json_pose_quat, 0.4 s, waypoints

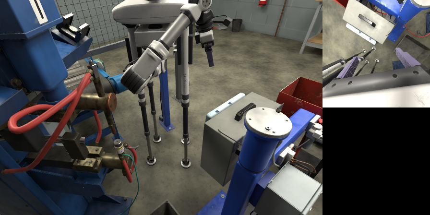R 402 274 1205, -10 25 -96, 99 -1 -10, 108. Camera 1179 194 1542, -77 -15 -62, -14 99 -7
{"arm": {"position": [0.402, 0.274, 1.205], "rotation": [0.125, -0.708, -0.693, -0.055], "gripper": 0.108}}

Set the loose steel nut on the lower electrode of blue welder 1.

{"arm": {"position": [0.457, 0.315, 1.191], "rotation": [0.101, -0.807, -0.555, -0.176], "gripper": 0.041}}
